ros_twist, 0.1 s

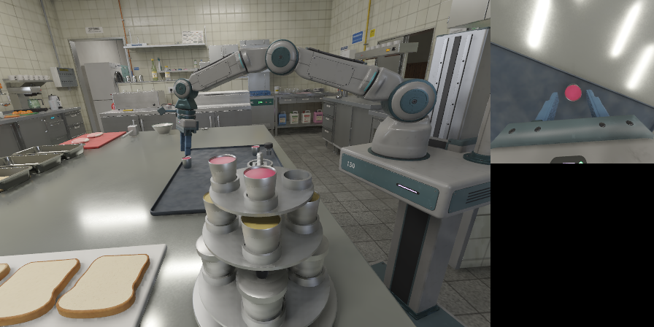R 675 -384 927, 14 3 -99, 18 -98 0, 53. Camera 728 522 1170, -29 -90 -33, -95 32 -5

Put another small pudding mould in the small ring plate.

twist: {linear: {x: 0.001, y: -0.014, z: -0.079}, angular: {x: -0.06, y: 0.07, z: 0.00}}
gripper: {position: 0.053}
